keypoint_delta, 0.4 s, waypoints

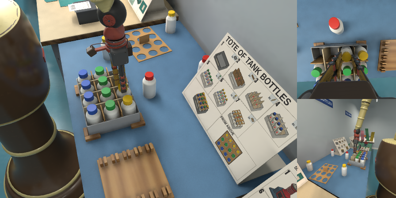R -99 645 646, 2 100 -1, 32 -2 -95, 32. Base. Camera 777, 0 75 66, 100 0 0

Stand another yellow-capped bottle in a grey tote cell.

R500504500496499512504499487 B500500500
